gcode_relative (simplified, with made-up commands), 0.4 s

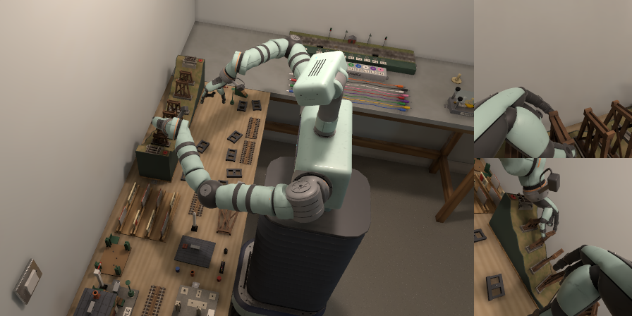R 429 -263 231, 0 0 -100, 97 26 0, 49, tips 13 -3 104, 12 82 105, 5 36 62. L 601 -169 166, 0 -70 -71, -100 -1 0, 31, tips 13 -10 104, 14 -70 105, 6 -38 52. Base. Camera 188 978 1394, 6 -64 -76, -98 -18 7

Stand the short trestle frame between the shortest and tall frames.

T2 G91 G1 X0.1 Y-1.3 Z-10.9 A0.0 B0.0 C0.0 S16.1
